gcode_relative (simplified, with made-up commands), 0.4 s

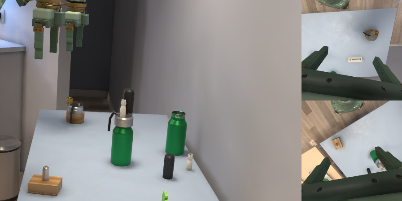R 410 -22 1220, 0 0 -100, 0 100 0, 110. L 380 361 1184, 0 0 -100, 0 100 0, 110. Base. Camera 868 -1344 1457, -11 96 -25, 99 14 9

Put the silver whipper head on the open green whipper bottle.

T1 G91 G1 X-0.9 Y-0.3 Z0.6
T2 G91 G1 X-0.9 Y-0.3 Z0.2
M100 (base) 23.2 28.8 6.2
